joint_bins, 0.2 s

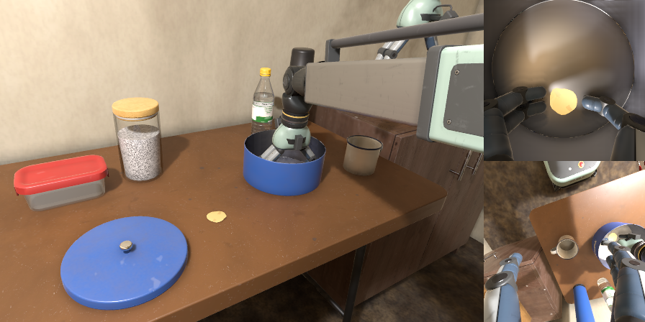R joints 6 102 142 0 -102 -81, 597 -224 266, 0 0 -100, 25 97 0, 126, tips 0 -75 146, 12 74 147, -12 74 147. L joints -16 78 268 0 -74 93, 712 -25 5, 7 -1 -100, -23 -97 0, 48, tips 0 33 130, 12 -32 131, -12 -32 130. Torso joints 624. Camera 163 433 412, 76 -46 -46, -50 -87 4

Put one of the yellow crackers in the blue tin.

128 128 128 128 128 128 255 128 128 128 128 128 128 128 128 128 128 136 123 128 120 128 98 128 128 128 128 128 128 128 128 128 128
